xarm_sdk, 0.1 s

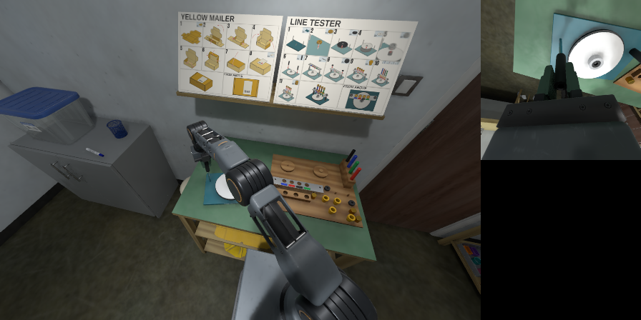R 493 460 168, 0 -1 -100, 58 -82 1, 19. Base. Camera 17 184 774, 65 15 -74, 22 -98 0
arm.set_servo_cartesian([492.5, 459.6, 167.6, 179.7, 0.3, 35.1])
arm.set_gripper_position(171)
base.move(0.0, 0.0, 0.0)

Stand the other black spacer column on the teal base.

arm.set_servo_cartesian([492.5, 459.8, 163.5, 179.7, 0.2, 35.1])
arm.set_gripper_position(80)
base.move(0.2, 0.0, 0.0)
